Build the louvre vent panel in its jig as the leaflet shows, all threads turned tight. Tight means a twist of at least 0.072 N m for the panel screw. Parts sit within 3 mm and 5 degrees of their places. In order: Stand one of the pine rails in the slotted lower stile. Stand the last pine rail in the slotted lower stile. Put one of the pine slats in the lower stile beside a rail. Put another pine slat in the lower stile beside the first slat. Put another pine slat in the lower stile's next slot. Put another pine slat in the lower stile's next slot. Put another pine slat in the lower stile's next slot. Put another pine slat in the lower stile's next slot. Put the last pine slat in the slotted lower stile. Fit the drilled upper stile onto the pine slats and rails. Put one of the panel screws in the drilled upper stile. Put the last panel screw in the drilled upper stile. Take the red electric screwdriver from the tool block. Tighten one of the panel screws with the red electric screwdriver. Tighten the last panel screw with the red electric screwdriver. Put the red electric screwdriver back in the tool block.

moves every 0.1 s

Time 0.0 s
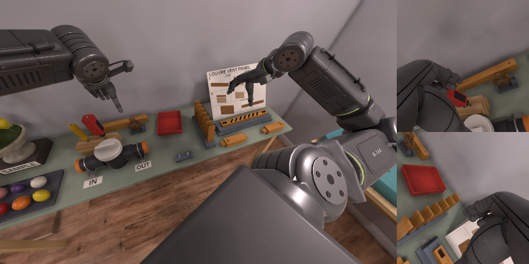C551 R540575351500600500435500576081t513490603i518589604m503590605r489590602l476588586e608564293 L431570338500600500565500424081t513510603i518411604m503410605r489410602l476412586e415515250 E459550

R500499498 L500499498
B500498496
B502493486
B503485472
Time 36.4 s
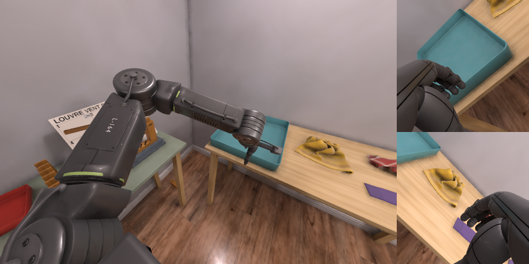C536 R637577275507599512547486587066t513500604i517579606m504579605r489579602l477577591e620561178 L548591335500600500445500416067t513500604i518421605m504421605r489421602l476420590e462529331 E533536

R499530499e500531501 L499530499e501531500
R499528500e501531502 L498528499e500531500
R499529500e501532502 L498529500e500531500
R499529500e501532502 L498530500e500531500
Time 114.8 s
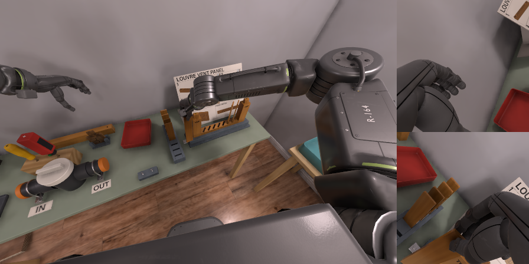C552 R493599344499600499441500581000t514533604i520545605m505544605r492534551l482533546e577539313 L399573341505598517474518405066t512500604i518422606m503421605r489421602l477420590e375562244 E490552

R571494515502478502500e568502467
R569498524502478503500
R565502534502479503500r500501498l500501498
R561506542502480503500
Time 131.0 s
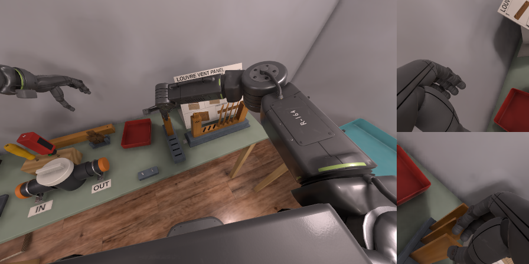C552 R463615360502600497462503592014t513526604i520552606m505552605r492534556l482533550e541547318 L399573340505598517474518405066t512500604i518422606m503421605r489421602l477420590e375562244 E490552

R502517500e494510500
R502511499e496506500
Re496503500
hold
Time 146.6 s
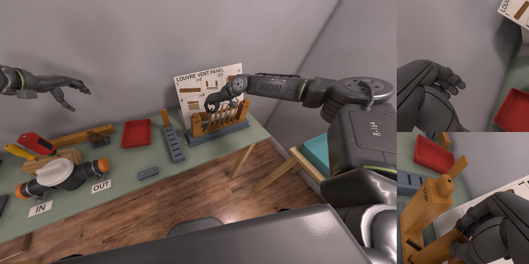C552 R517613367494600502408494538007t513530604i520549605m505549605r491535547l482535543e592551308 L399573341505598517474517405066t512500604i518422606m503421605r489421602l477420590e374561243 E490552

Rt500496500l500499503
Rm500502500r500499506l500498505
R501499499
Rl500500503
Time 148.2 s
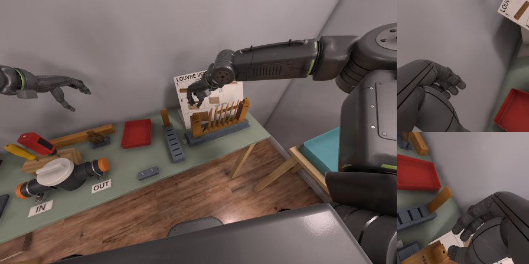C552 R496589354498600500423499564014t513526604i520553606m505552605r491534555l482533550e584528308 L399573341505598517474517405066t512500604i518422606m503421605r489421602l477420590e374561244 E490552

R431499506498526499500
R431503511499526499500
R433511516499525499500
R438521523499522499500e417517510
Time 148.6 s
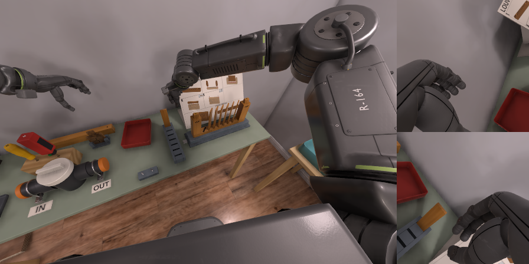C552 R475591358501600498444502583014t513526604i520553606m505552605r491534555l482533550e560524314 L399573341505598517474518405066t512500604i518422606m503421605r489421602l477420590e375561244 E490552

R446532530499519499500
R456539535500515500500
R464543538500512500500
R473542534500509500500
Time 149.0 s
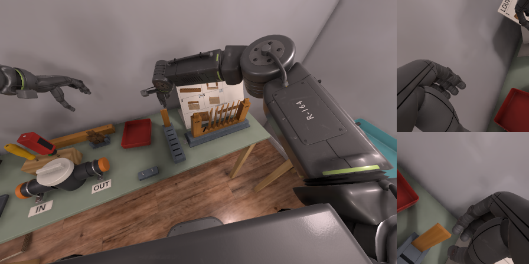C552 R460603369502600497458504591014t513526604i520553606m505552605r491534555l482533550e538535315 L399573341505598517474517405066t512500604i518422606m503421605r489421602l477420590e375561244 E490552

R481538527500506500500e461553495
R489533518501504501500e473547496 Le500500501
R496529510e485540497 Le500500501
R500526505e491532498
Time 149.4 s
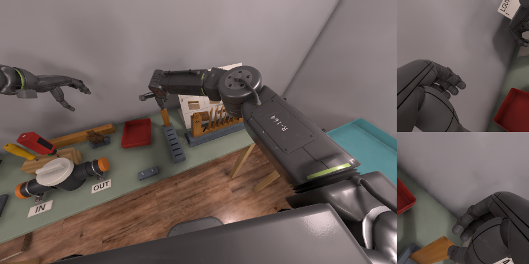C552 R456612375501600497462503592014t513526604i520553606m505552605r491534555l482533550e528549315 L399573340505598517474517405066t512500604i518422606m503421605r489421602l477420590e375561243 E490552

R502523502e496529498
R503519500500501500500e496524498
hold
hold
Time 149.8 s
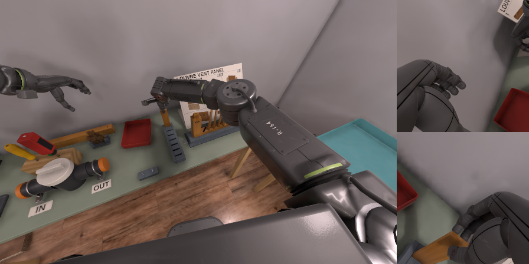C552 R456618375501600497462503593014t513526604i520553606m505552605r491534555l482533550e527556314 L399573340505598517474517405066t512500604i518422606m503421605r489421602l477420590e375561243 E490552

hold
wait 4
R502498498
hold
hold
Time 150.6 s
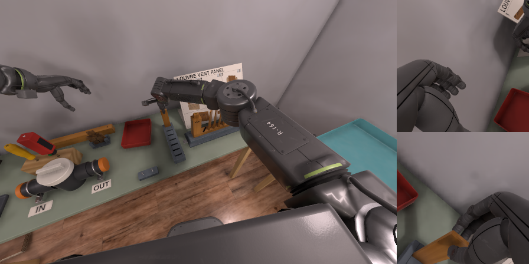C552 R456618375501600497463503593014t513526604i520553606m505552605r491534555l482533550e527557314 L399573340505598517474518405066t512500604i518422606m503421605r489421602l477420590e375561243 E490552

hold
R502499499t500501501i500496500m500498501
Rt500503501i500494500m500496501
Rt500504500i500494500m500495500
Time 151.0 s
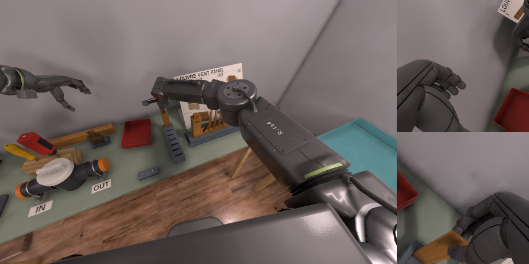C552 R456618375501600497463503593009t513528605i520549606m505550606r491534555l482533550e527557314 L399573340505598517474518405066t512500604i518422606m503421605r489421602l477420590e375561243 E490552

Rt500506500i500494500m500494500
Rt500506500i500494500m500494500
R502498498t500502500m500496500
R502489498t502517493i498491496m499492495r500500499l500500499e501503501
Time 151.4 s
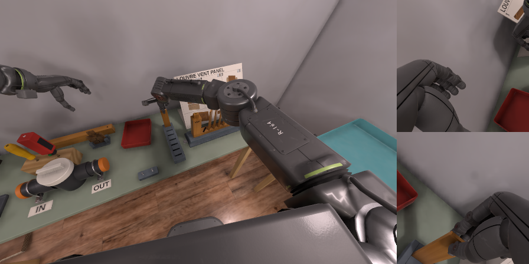C552 R456618375501600497463503593003t513529606i521545606m505545607r491534555l482533550e527557314 L399573340505598517474518405066t512500604i518422606m503421605r489421602l477420590e375561243 E490552

R502478498t505534480i495484491m498485489r500500497l500500498e504500502
R503465496500499500500t507543469i494479487m498480485l501500498e508495504
R504458491t507541470l501500498
R511463475500498500500t507541471i492477487m497479486r500500498l501501498
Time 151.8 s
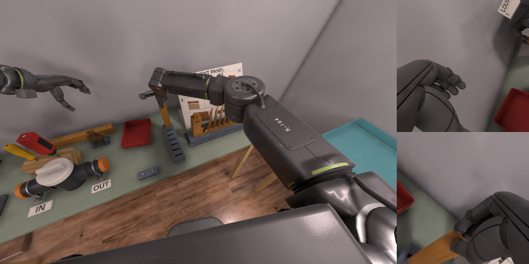C552 R457608374501600497462503592000t513533604i520545605m505545605r492534552l482533547e530555315 L399573340505598517474518405066t512500604i518422606m503421605r489421602l477420590e375561243 E490552

R517474457500496500500r500500498
R524486442500495500500i493476486r500500498l500500498
R528494434500494501500e550488507
R533498431500492501500r500500498l500500498e552489504 Le501503502
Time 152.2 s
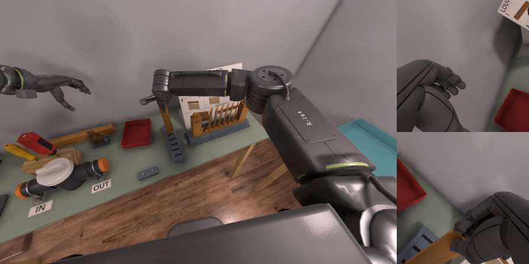C552 R463603358501600498457502590000t513533604i521544606m506545605r492534550l482533545e545550318 L399573340505598517474518405066t512500604i518422606m503421605r489421602l477420590e375561243 E490552

R538499432500489501500e553492501
R547501438500485501500e561495497 Le501504503
R554500446500481501500r500501498l500501499e567496492
R560501457500477502500e574498485
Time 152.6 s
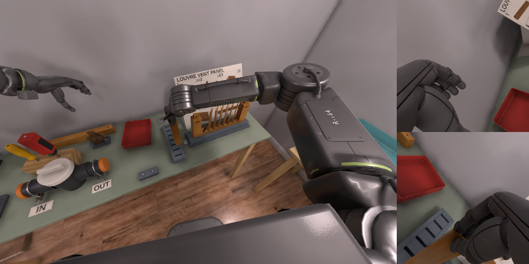C552 R477603339499600500443499582000t513533604i521544606m506545605r492534548l482534544e564548318 L399574341505598517474518405066t512500604i518422606m503421605r489421602l477420590e375561244 E490552

R563500467501475502500
R563501478501474502500
R562500489501474502500
R558501506501474502500
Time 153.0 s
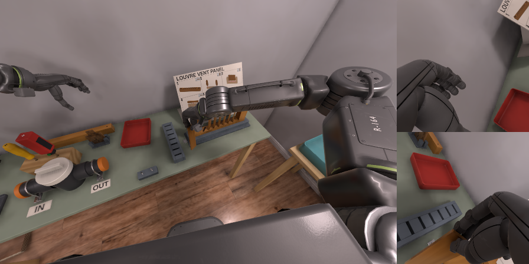C552 R496602333497600502423497563000t513533604i521544606m506545605r492535548l482535543e587546310 L399572341505598517474518405066t512500604i518422606m503421605r489421602l477420590e374561244 E490552

R553501523501475502500e547495471
R542501542501479502500
R529500557501483502500
R517501564501488502500
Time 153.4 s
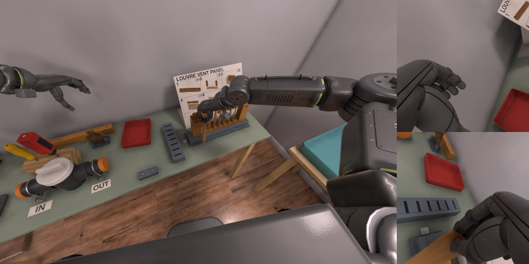C552 R508603346495600501411495544000t513533604i521544606m506545605r492535548l482535543e598546304 L399573341505598517474518405066t512500604i518422606m503421605r489421602l477420590e374561244 E490552

R509500562502491502500
R505500551502494501500
R503500538501496501500
R502500522
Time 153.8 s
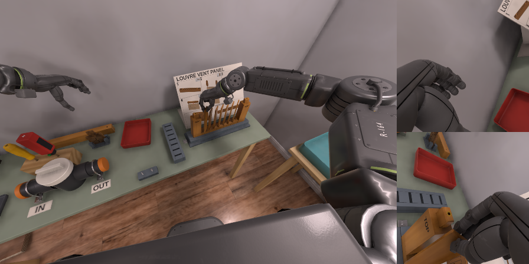C552 R510604362494600501408494538000t513533604i521544606m506545605r492535548l482535543e593550307 L399573340505598517474518405066t512500604i518422606m503421605r489421602l477420590e375561244 E490552

hold
hold
R501499500501500500500
hold
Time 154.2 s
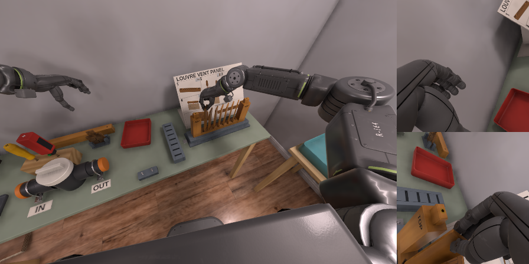C552 R510604364493600502408493538000t513533604i521544606m506545605r492535548l482535543e591551308 L399573340505598517474518405066t512500604i518422606m503421605r489421602l477420590e374561244 E490552

hold
hold
R500500499
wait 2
R500502499500502501500
R500505499500504503500
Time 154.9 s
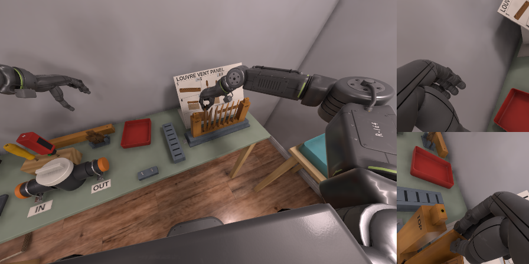C552 R510604364493600502408493539000t513533604i521544606m506545605r492535548l482535543e591551308 L399573341505598517474518405066t512500604i518422606m503421605r489421602l477420590e374561244 E490552

R500508499
R500510500
R500512500e498503501
R500513499
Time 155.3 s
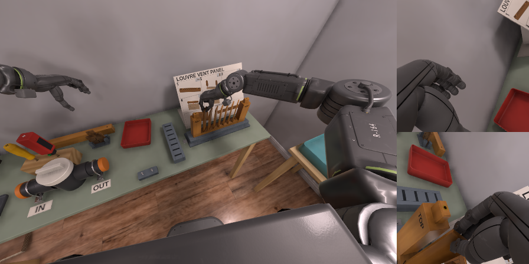C552 R510607364491600502409491541000t513533604i521544606m506545605r492535548l482535543e591552308 L399573341505598517474518405066t512500604i518422606m503421605r489421602l477420590e374561244 E490552

R501514499t508540471i493475485m497478485r500501499l500501499
R501513499
R501510499
hold
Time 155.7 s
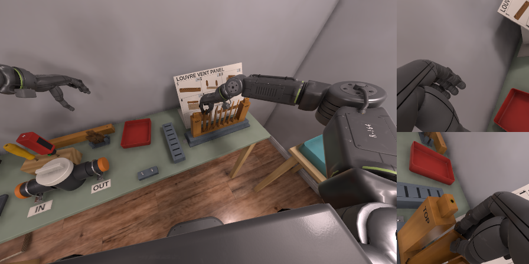C552 R510611364491600502409491541000t513533604i520544606m506545605r492535547l482536543e591554308 L399573341505598517474518405066t512500604i518422606m503421605r489421602l477420590e374561244 E490552

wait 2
Rt506532482i495480490m498483490r500501500
Rt502512495i498493497m499494497r500501500
R501500499t500499500i500501500m500501500r500499500
Rt500499500i500501500r500499500
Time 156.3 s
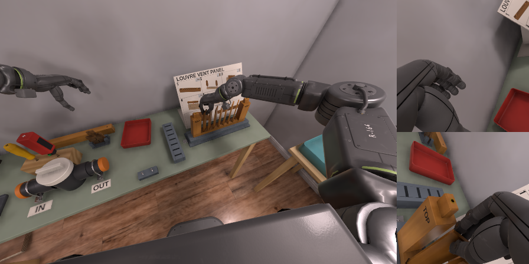C552 R510611364491600502409491541003t513531604i520546606m505546606r492535547l482536543e591554308 L399573341505598517474518405066t512500604i518422606m503421605r489421602l477420590e374561244 E490552

Rt500499500i500502500m500502500
Rt500499500i500502500m500502500
Rt500495499i500507499m500506499r500500501l500499501
Rt500495500i500506499r500499503l501498502
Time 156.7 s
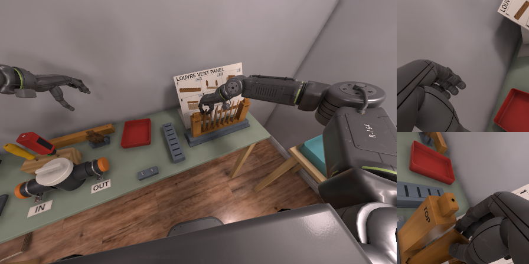C552 R510612364491600502409491541010t513528604i520550605m506550605r492535547l481535543e591554308 L399573341505598517474518405066t512500604i518422606m503421605r489421602l477420590e374561244 E490552

Rt500497501i500504500m500503500r500499506l501498505
Ri500501500l500499503
Rt500501500
Rr500500502l500500501
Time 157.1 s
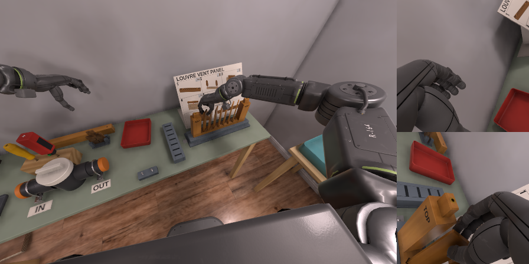C552 R510612364491600502409491541013t513526605i520552605m506552605r492534553l482533546e591554308 L399573341505598517474518405066t512500604i518422606m503421605r489421602l477420590e374561244 E490552

R500497499
R501488499500501500500r500500502l500500501
R501479500500503500500l500500501
R502472504500509499500r500500502l500500501
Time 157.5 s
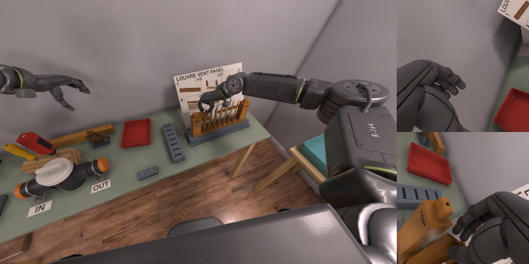C552 R510608365491600503410491542013t513527604i520552605m506552605r492534555l482533548e591553308 L399573340505598517474518405066t512500604i518422606m503421605r489421602l477420590e374561244 E490552

R503471507499516499500l501499502
R503474511498521499500
R503479512498524499500e494477502
R503485513498525499500l500500501
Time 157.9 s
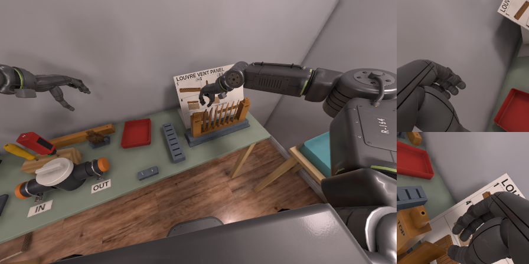C552 R511600368493600502421493561013t513527604i520552605m506552605r492534556l482532549e591546308 L399573341505598517474518405066t512500604i518422606m503421605r489421602l477420590e374561244 E490552

R504488514498526498500
R504492514498526498500
R504495514498526499500
R504497512499524499500
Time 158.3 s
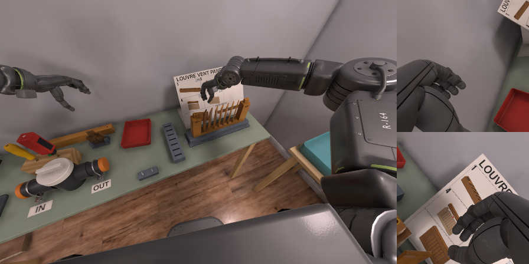C552 R512598373495600501441496581013t513527604i520552605m506552605r492534556l482533550e588542309 L399573341505598517474518405066t512500604i518422606m503421605r489421602l477420590e375561244 E490552

R503498510499521499500
R503499507500514499500
hold
R501499501500503500500
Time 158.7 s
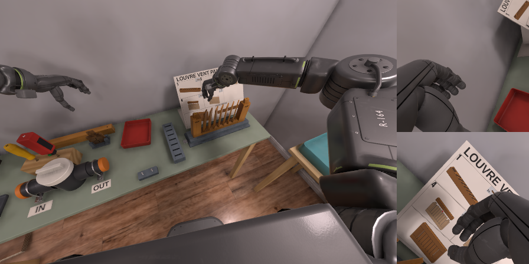C552 R512598375496600501454497589013t513527604i520552605m506552605r492534556l482533550e586541310 L399573340505598517474518405066t512500604i518422606m503421605r489421602l477420590e375561244 E490552

R501499499
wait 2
Rt500499501i500502501m500501500
Rt500491502i500511502m500506501r500499504l500500501
Rt500478502i500524502m499518502r499500519l501498512
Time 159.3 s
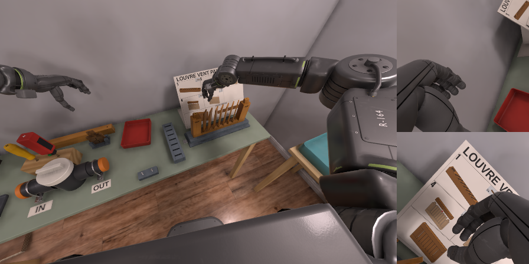C552 R512598375496600501454497589017t513525605i520555606m506554606r492534557l482532550e585540310 L399573340505598517474518405066t512500604i518422606m503421605r489421602l477420590e374561244 E490552

Rt500469499i498531499m498530501r497523542l499508532
Rt500471497i498525497m498530499r497546543l495535539
Ri498515497m498521498r498555526l493553525
Rm499510498r500534506
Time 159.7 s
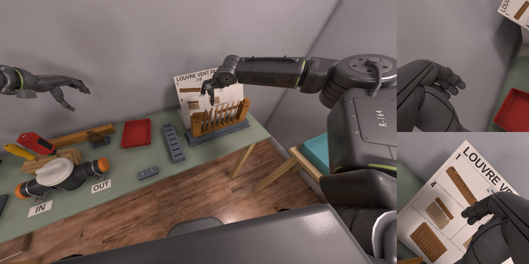C552 R512598375496600501454497589081t513493604i518586605m504586606r489572604l478561592e585540310 L399573340505598517474518405066t512500604i518422606m503421605r489421602l477420590e374561244 E490552

Rr501517498l499523496
Rr500507498l500510495
Rl500506497
hold
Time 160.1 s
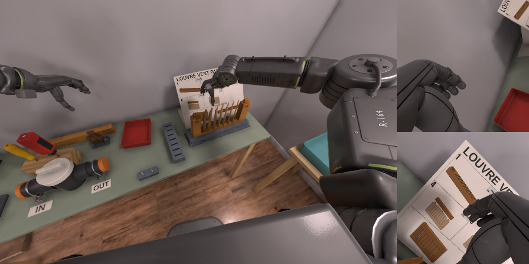C552 R512598375496600501454497589081t513490603i518589604m503589605r489590602l477585587e585540310 L399573340505598517474518405066t512500604i518422606m503421605r489421602l477420590e374561244 E490552

hold
hold
hold
B501503504
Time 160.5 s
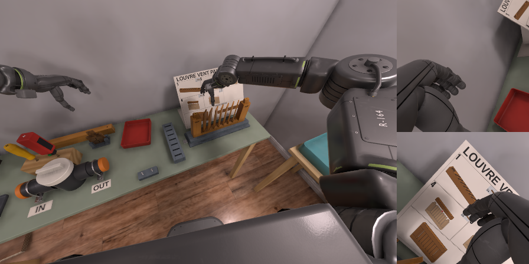C552 R512598375496600501454497589081t512490603i518589604m503589605r489590602l476588586e585540310 L399573341505598517474518405066t512500604i518422606m503421605r489421602l477420590e374561244 E490552

B505511512
B509522523
B512532535
B515541545
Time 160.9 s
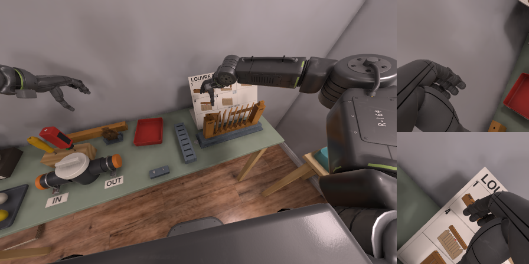C552 R511598375496600501454497589081t512489603i518589604m503589605r489590602l476588586e587541308 L398573341504598517474517405066t512500604i518422606m503421605r489421602l477420590e376561245 E490552

L495501498500500499500 B518549553
B520556559
B521560564
B522562567
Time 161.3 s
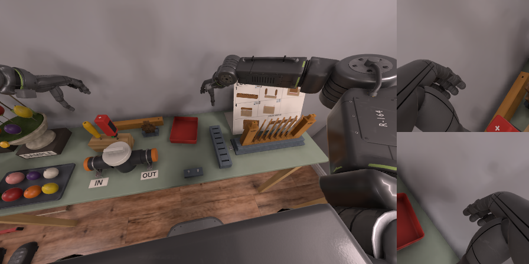C552 R512598375496600501454497589081t512489603i518589604m503589605r489590602l476588586e591540307 L399573340505598517474517405066t512500604i518422606m503421605r489421602l477420590e378561246 E490552

B522563569
B522563568
B521560565
B520555559
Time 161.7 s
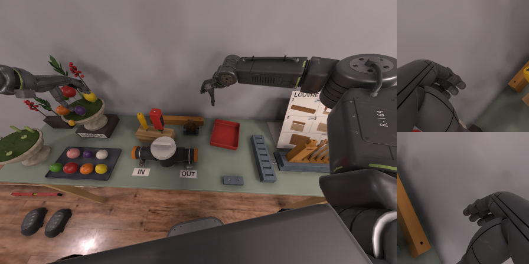C552 R513598375496600501454498589081t512489603i518589604m503589605r489590602l476588586e592540307 L399573340505598517474517405066t512500604i518422606m503421605r489421602l477420590e379561245 E490552

B518549553
B515541545
B512532535
B509522524
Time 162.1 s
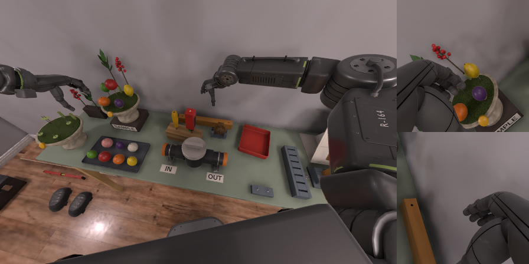C552 R513598375497600501454498589081t512489603i518589604m503589605r489590602l476588586e590540309 L400573340506598517474518405066t512500604i518422606m503421605r489421602l477420590e378561244 E490552

B505512513
hold
hold
hold
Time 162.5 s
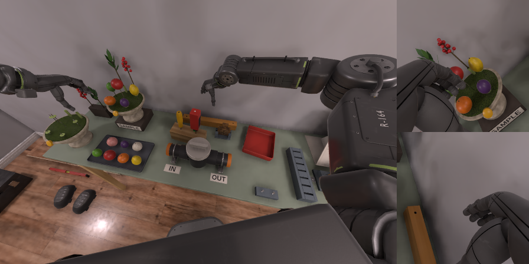C552 R513598375496600501454497589081t512489603i518589604m503589605r489590602l476588586e586541310 L399573340505598517474517405066t512500604i518422606m503421605r489421602l477420590e374561244 E490552

hold
hold
hold
hold
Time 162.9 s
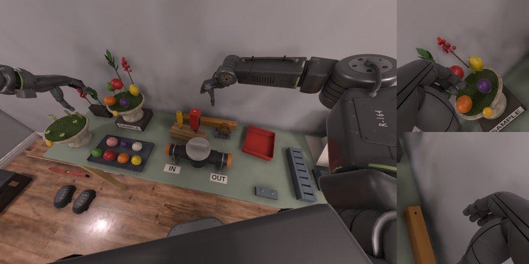C552 R512598375496600501454497589081t512489603i518589604m503589605r489590602l476588586e586541310 L399573341505598517474517405066t512500604i518422606m503421605r489421602l477420590e375561244 E490552

hold
hold
hold
hold
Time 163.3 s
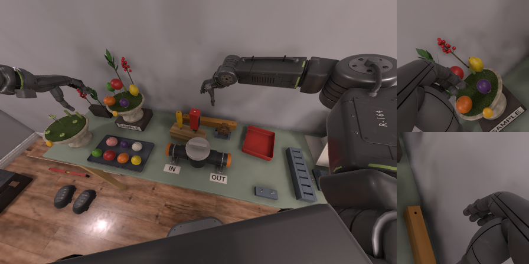C552 R512598375496600501454497589081t512489603i518589604m503589605r489590602l476588586e585541310 L399573340505598517474517405066t512500604i518422606m503421605r489421602l477420590e374561244 E490552

hold
hold
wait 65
R503490502500506500500t500508501i500493501m500497500r500496500l500498501
R505481506499512499500t500514501i500487501m500491500r500490500l500494503
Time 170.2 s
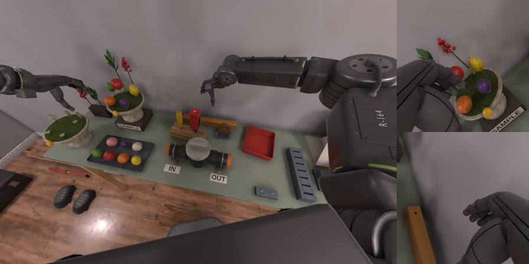C552 R512598375496600501455497590081t513491603i518588604m503589605r489589602l476587586e585540310 L399573340505598517474517405066t512500604i518422606m503421605r489421602l477420590e374561244 E490552

R507475510499519499500t500516501i500485501m500488500r500487500l501492504
R508476512498523499500t500512500i500488500m500488500r500488500
R509488513498525499500t500506500i500495500m500489500r500493500l500494503
R509504513498525498500t500503500i500496500m500495500r500494500l500492502
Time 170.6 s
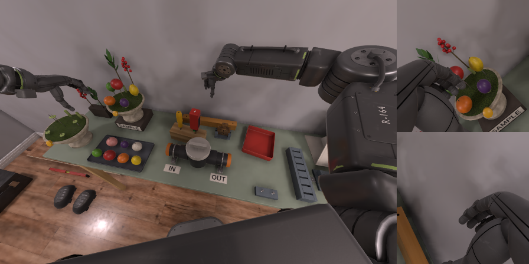C552 R515591379497600500476500597054t513507604i518572605m503575605r489575602l477579590e582537311 L399573341505598517474517405066t512500604i518422606m503421605r489421602l477420590e375561244 E490552

R508529512498522498500m500495500r500496500l500496501e480508509
R507549510499519499500t500501500l500498500e481518510
R506564508499515499500m500498500r500498500l500498500e481526510
R506570507500513499500
